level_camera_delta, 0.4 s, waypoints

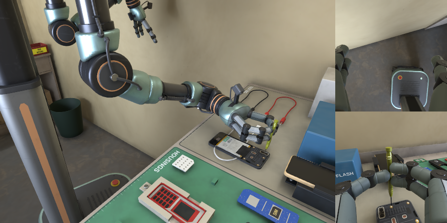R 247 314 422, 58 3 -82, -82 -2 -58, 0, tips 0 -10 130, 12 6 131, -12 6 131. L -97 238 1098, 31 93 20, 54 0 -84, 126, tips 0 75 145, 12 -74 147, -12 -74 147. Base. Camera 398, 0 51 86, 100 0 0

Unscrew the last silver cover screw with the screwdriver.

R501504499500500500500t500516492i500482484m500480481 L500500500 B500500500
